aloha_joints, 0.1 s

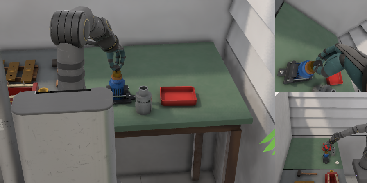R joints 25 0 10 120 -28 28 43, 461 -133 137, -1 1 -100, 81 -59 -1, 15, tips 14 26 104, 20 52 105, 5 54 105. Torso joints 475. Base. Camera -971 -88 935, 84 -7 -53, -9 -100 -1
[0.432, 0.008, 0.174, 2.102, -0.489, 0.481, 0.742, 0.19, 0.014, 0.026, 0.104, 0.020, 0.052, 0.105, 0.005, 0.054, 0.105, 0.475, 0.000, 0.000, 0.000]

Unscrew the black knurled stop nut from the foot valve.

[0.495, 0.005, 0.110, 2.112, 0.199, 0.392, -0.281, 0.00, 0.014, 0.053, 0.091, 0.018, 0.038, 0.100, 0.005, 0.039, 0.098, 0.475, 0.000, 0.000, 0.000]
